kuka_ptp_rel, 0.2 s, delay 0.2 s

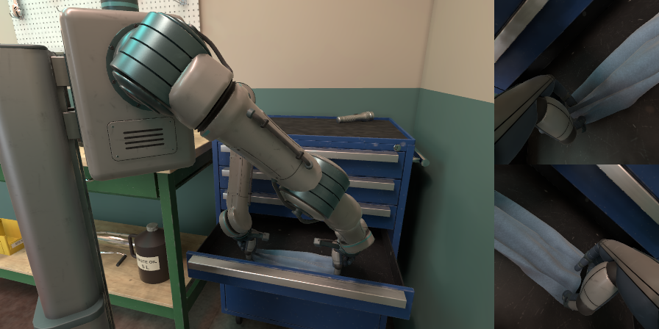R joints 49 14 87 38 -58 -24 -48, 568 -44 16, -4 5 -100, 65 76 1, 22, tips 15 19 121, 15 76 122, 6 36 87, -8 31 78, -18 32 70. L joints 78 -7 15 91 33 69 -19, 371 141 14, 0 1 -100, -69 -72 -1, 0, tips 16 -36 119, 17 -60 121, 6 -35 83, -9 -31 76, -17 -31 66. Torso joints 832. Camera -15 -597 606, 43 85 -30, 89 -46 -2

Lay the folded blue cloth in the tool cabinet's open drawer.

R: PTP_REL {A1 0.05, A2 0.09, A3 -0.13, A4 0.19, A5 -0.10, A6 0.11, A7 0.15}
R: GRIP(0.0)
R: SET_thumb({thumb_x 2.3, thumb_y 18.7, thumb_z -6.8})
R: SET_index({index_x 3.2, index_y -19.6, index_z -5.8})
R: SET_middle({middle_x 0.0, middle_y -1.0, middle_z -1.0})
R: SET_ring({ring_x 0.0, ring_y -1.0, ring_z -2.0})
R: SET_little({little_x 1.1, little_y -1.1, little_z -3.1})
L: PTP_REL {A1 0.10, A2 -0.01, A3 0.04, A4 0.09, A5 0.02, A6 0.04, A7 -0.01}
L: GRIP(19.9)
L: SET_thumb({thumb_x -0.3, thumb_y 7.5, thumb_z 0.6})
L: SET_index({index_x -0.8, index_y -5.8, index_z -0.1})
L: SET_middle({middle_x 0.0, middle_y -1.0, middle_z 1.8})
L: SET_ring({ring_x 0.0, ring_y -1.0, ring_z 0.9})
L: SET_little({little_x -0.9, little_y 0.0, little_z 1.7})
